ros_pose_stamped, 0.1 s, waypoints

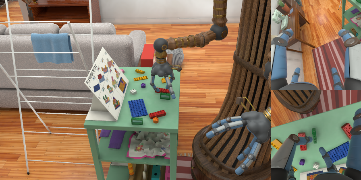R 453 -220 842, 0 5 -100, 100 -8 0, 40, tips 0 -30 179, 146 0 157, 0 30 179, -146 0 158. L 590 492 1041, 71 -27 -65, -29 -95 8, 195, tips 0 110 179, 110 0 179, 0 -110 179, -110 0 179. Base. Camera 1195 1073 1869, -33 -75 -57, -90 44 -7
right_pose: {position: {x: 0.4529, y: -0.2205, z: 0.8425}, orientation: {x: -0.735, y: -0.678, z: -0.017, w: 0.017}}
right_gripper: {position: 0.0403}
right_thumb: {thumb_x: 0.0000, thumb_y: -0.0301, thumb_z: 0.1787}
right_index: {index_x: 0.1461, index_y: 0.0000, index_z: 0.1575}
right_middle: {middle_x: 0.0000, middle_y: 0.0298, middle_z: 0.1787}
right_ring: {ring_x: -0.1460, ring_y: 0.0000, ring_z: 0.1575}
left_pose: {position: {x: 0.5898, y: 0.4917, z: 1.0409}, orientation: {x: 0.901, y: -0.117, z: 0.406, w: 0.095}}
left_gripper: {position: 0.1954}
left_thumb: {thumb_x: 0.0000, thumb_y: 0.1097, thumb_z: 0.1788}
left_index: {index_x: 0.1098, index_y: 0.0000, index_z: 0.1788}
left_middle: {middle_x: 0.0000, middle_y: -0.1098, middle_z: 0.1788}
left_ring: {ring_x: -0.1098, ring_y: 0.0000, ring_z: 0.1788}
base: {forward: 0.0000, left: 0.0000, turn_left: 0.000}

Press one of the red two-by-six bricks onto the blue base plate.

right_pose: {position: {x: 0.4414, y: -0.2426, z: 0.8460}, orientation: {x: -0.625, y: -0.780, z: -0.012, w: 0.026}}
right_gripper: {position: 0.0415}
right_thumb: {thumb_x: 0.0000, thumb_y: -0.0300, thumb_z: 0.1787}
right_index: {index_x: 0.1463, index_y: 0.0000, index_z: 0.1573}
right_middle: {middle_x: 0.0000, middle_y: 0.0307, middle_z: 0.1784}
right_ring: {ring_x: -0.1463, ring_y: 0.0000, ring_z: 0.1573}
left_pose: {position: {x: 0.5894, y: 0.4920, z: 1.0411}, orientation: {x: 0.901, y: -0.117, z: 0.406, w: 0.095}}
base: {forward: 0.0001, left: 0.0002, turn_left: -0.001}
